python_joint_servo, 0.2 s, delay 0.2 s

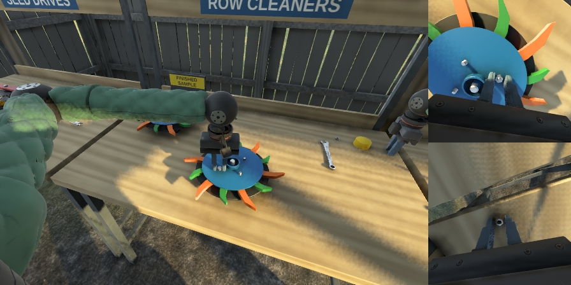R joints 97 50 -110 78 -82 77 -58, 908 -453 13, 0 0 -100, -99 10 0, 21. L joints 85 51 -87 132 87 -92 -85, 565 148 67, 0 0 -100, -24 97 0, 19. Torso joints 599. Base. Camera 145 26 519, 74 25 -63, 31 -95 0
right.servo_j([1.701, 0.872, -1.917, 1.357, -1.438, 1.340, -1.014])
right.gripper.move(0.021)
left.servo_j([1.480, 0.882, -1.510, 2.302, 1.513, -1.601, -1.484])
left.gripper.move(0.019)
torso.move(0.599)
base.move(0.000, 0.000, 0.000)

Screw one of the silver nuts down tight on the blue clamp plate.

right.servo_j([1.707, 0.873, -1.916, 1.357, -1.435, 1.346, -1.014])
left.servo_j([1.485, 0.882, -1.505, 2.304, 1.517, -1.605, -0.582])
torso.move(0.594)
